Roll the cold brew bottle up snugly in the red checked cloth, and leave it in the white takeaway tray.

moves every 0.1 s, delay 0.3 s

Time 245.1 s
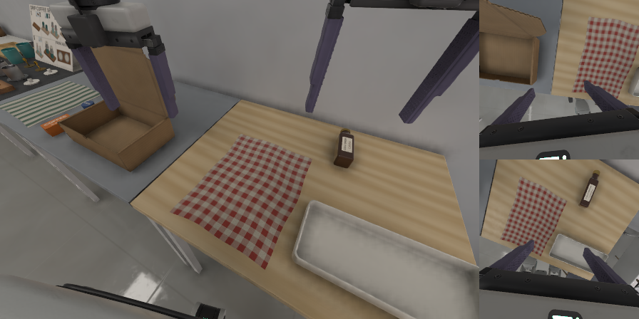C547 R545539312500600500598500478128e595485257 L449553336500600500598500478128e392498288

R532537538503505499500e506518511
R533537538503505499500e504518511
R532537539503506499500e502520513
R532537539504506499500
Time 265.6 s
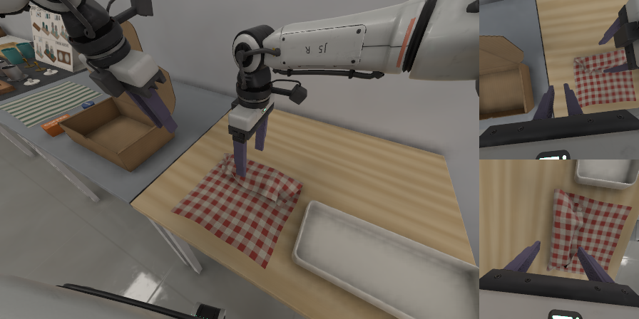C547 R507592335501600499450500414097e560509285 L457565339514596525586501449026e383505283

hold
hold
R500499500500500500460
R500500500500500500460
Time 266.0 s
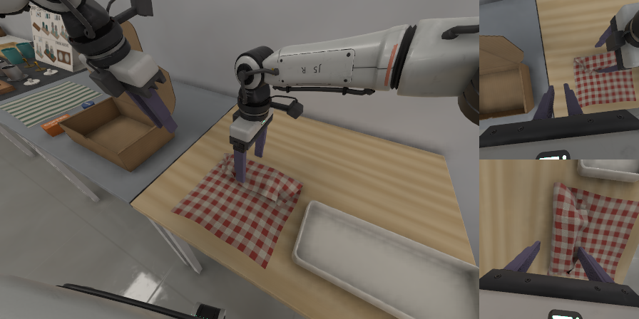C547 R507599336500600500449500414097e561513286 L457565339514596525586500449026e383505283

R500500500500500500460
hold
R500500500500500500460
R500500500500500500469
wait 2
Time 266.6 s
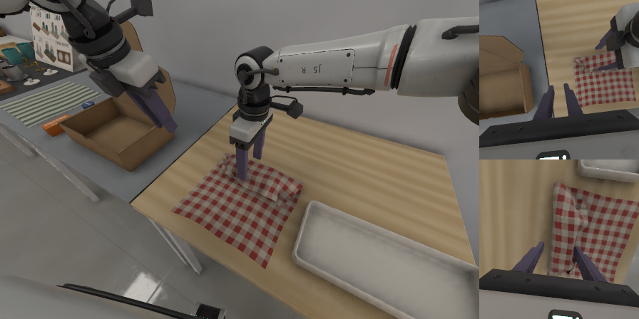C547 R507599336500600500449500414067e561513286 L457565339514596525586500449026e383505283

hold
Re504508502
Re509517504
Re510523505
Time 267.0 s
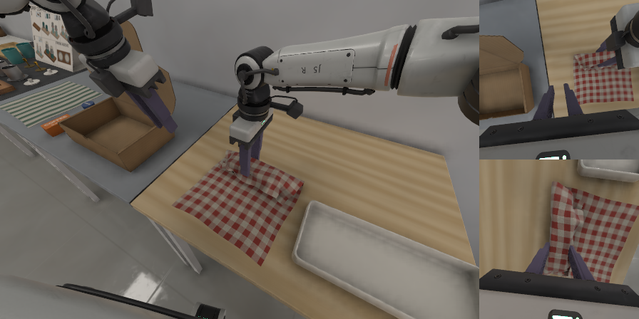C547 R507599336500600500449500414048e561513286 L457565339514596525586500449026e383505283

Re508525505
Re506525504
Re504523503
R500500500503500498500e503520502
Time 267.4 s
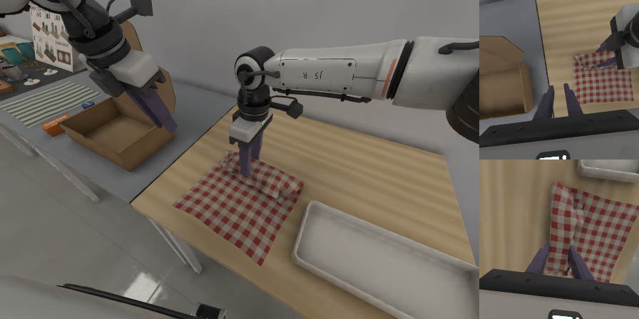C547 R507599336500600500449500414048e564519288 L457565339514596525586500449026e383505283

R500498500510500494500
R501498501517500490500
R502498502522500487500
R502499503523500486500
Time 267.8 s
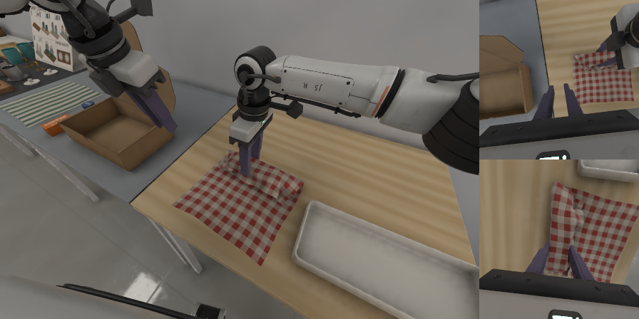C547 R507599336501600500449500414048e566529289 L457565339514596525586500449026e383505283

R502500504524500486500
R503501504524500485500
R503503504524500485500
R503504504523500486500
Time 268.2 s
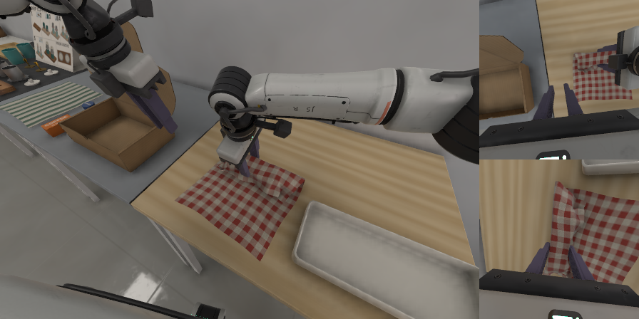C547 R507598336519593531453537420048e564524288 L457566339514596525586500449026e383505283

R504505504520500487500
R504505504516500490510e478515500
R503504502509500495507
R502503501
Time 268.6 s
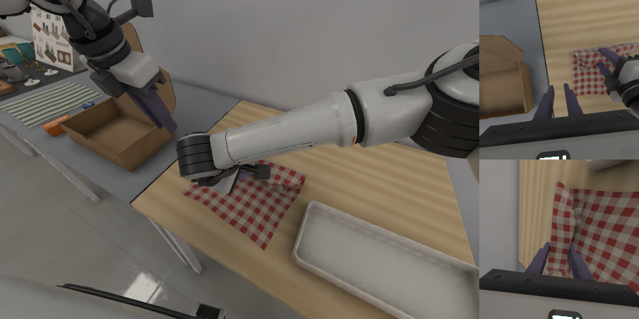C547 R508597338537569563465573441048e552521288 L457565339514596525586500449026e383505283

hold
hold
hold
R499497498499500500540
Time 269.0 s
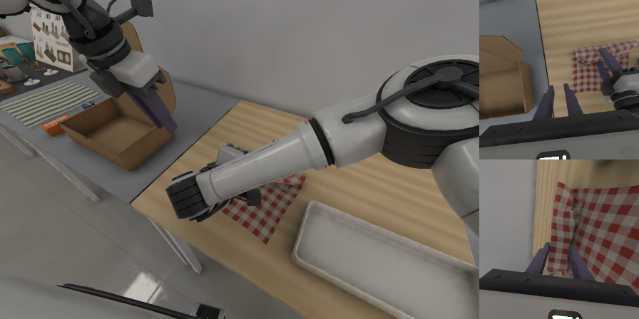C547 R509598339542554573472584454056e546525288 L457565339514596525586501449026e383505283

R495490491498500500540
R492486486494500503540
R493489488486500508530
R496494492478501512500
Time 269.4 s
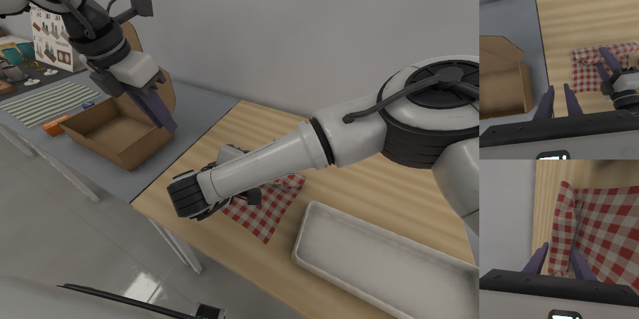C547 R509598339542555572472584453055e546524288 L457565339514596525586500449026e383505283

R496496494475500515500
R496497495475500515500
R500499499475500514500
R502502504475500514500
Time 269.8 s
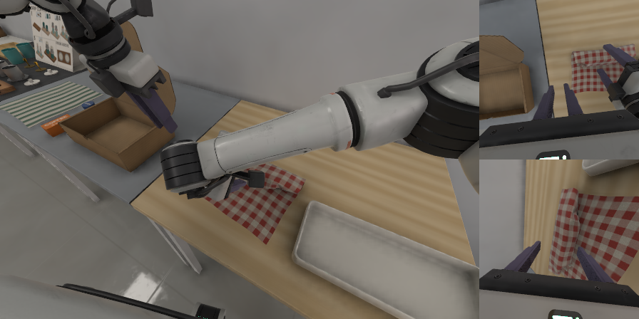C547 R506593333536572559463569438097e553520288 L457565339514596525586500449026e383505283

R504505507476500514500
R504508508479500513500
R504514506484500510500
R502517503490500506500
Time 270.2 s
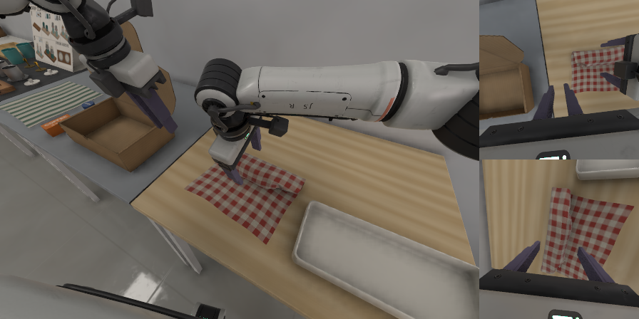C547 R506593333516595526452530418097e565524288 L457565339514596525586500449026e383505283

R500511501
R500503500500500500500
hold
hold
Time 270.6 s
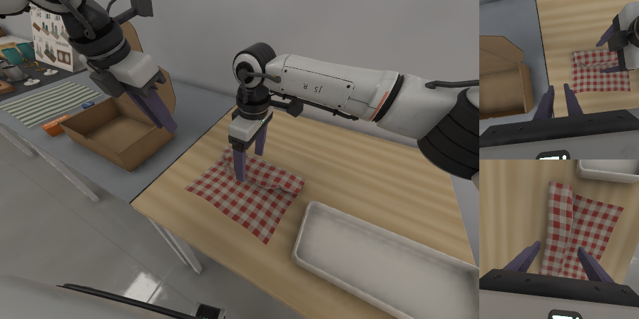C547 R507598335501600500449500414097e566532289 L457565339514596525586500449026e383505283

R502500504500500500480
R503500506500500500460
R502500503500500500460
R500500501500500500460
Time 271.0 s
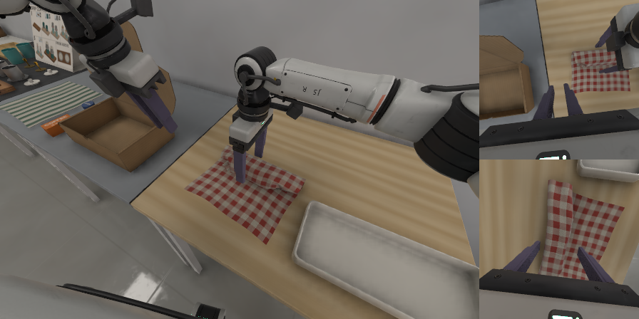C547 R507599335500600500449500414097e566532289 L457565339514596525586500449026e383505283

R500500500
R500500500500500500460
hold
hold
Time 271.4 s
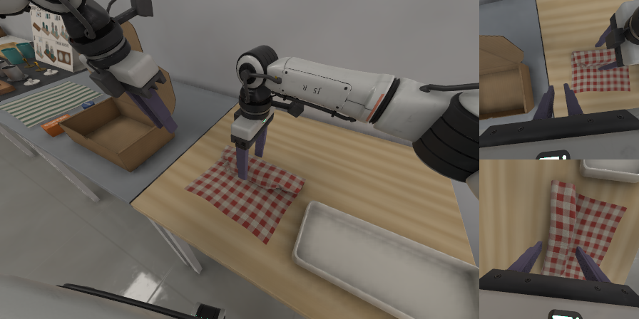C547 R508599337500600499449500414076e565532289 L457565339514596525586500449026e383505283

hold
R500500500502500499500
R500499500509500495500
R501498501516500491500
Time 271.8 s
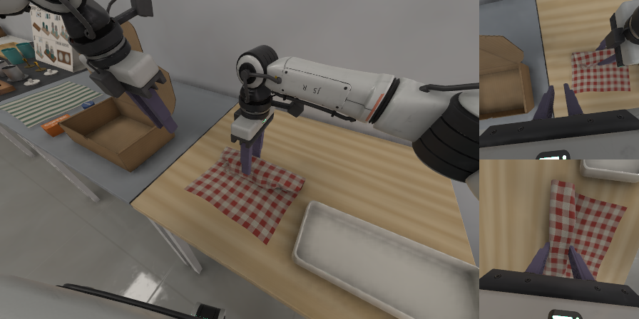C547 R508599337500600499449500414048e565532289 L457565339514596525586500449026e383505283

R501498502521500488500
R501499502523500486500
R501500502524500486500
R502501503524500486500
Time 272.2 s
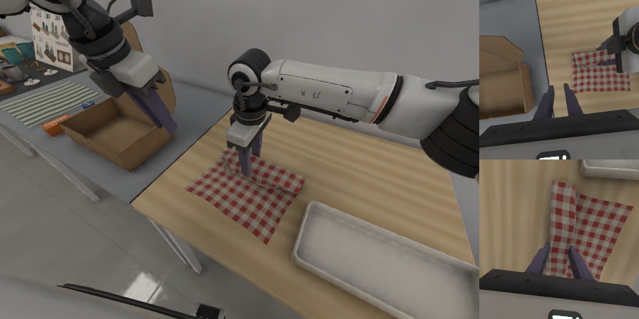C547 R508598337508599512449515415048e567529289 L457565339514596525586500449026e383505283

R503503503524500485500
R503504503524500485500
R503505503521500487500
R502505503518500489510
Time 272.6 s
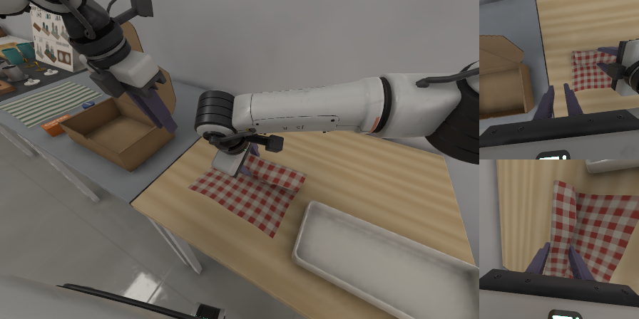C547 R508597338528584546457554428048e561523289 L457565339514596525586500449026e383505283

R502504502510500494507
R501503501503500498500
L501500500
R500499499499500500540
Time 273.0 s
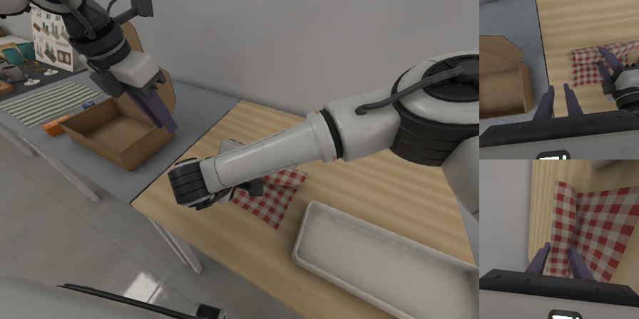C547 R509598339542557571471582451048e547524288 L457565339514596525586501449026e383505283

R496492492498500501540
R492485486496500503540
R492487488488500507540
R495493492479500512540
